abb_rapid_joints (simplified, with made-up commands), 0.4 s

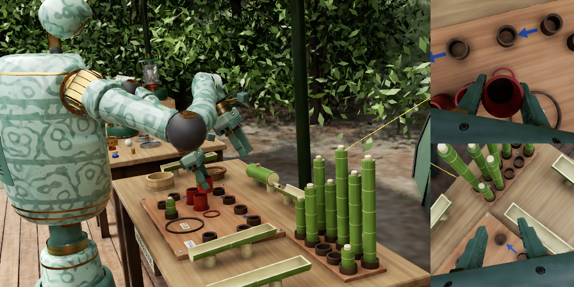R joints 52 66 -45 127 104 -140 -30, 428 -388 289, 30 -37 -88, -78 -62 0, 45. L joints 83 -2 -110 83 77 -64 -106, 454 -117 124, 30 -27 -92, -67 -74 0, 47. Torso joints 374. Base. Camera -401 -1567 660, 51 83 -23, 84 -54 -8
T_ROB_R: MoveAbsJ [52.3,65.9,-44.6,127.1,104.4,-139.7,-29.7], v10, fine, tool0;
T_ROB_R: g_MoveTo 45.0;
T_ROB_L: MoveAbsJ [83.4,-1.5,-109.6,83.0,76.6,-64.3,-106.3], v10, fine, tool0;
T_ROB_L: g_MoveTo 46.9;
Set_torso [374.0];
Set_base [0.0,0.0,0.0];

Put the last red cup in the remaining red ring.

T_ROB_R: MoveAbsJ [52.3,65.9,-44.5,127.1,104.3,-139.6,-29.8], v10, fine, tool0;
T_ROB_L: MoveAbsJ [76.2,-5.4,-111.6,72.6,71.1,-58.1,-112.4], v150, fine, tool0;
T_ROB_L: g_MoveTo 36.9;
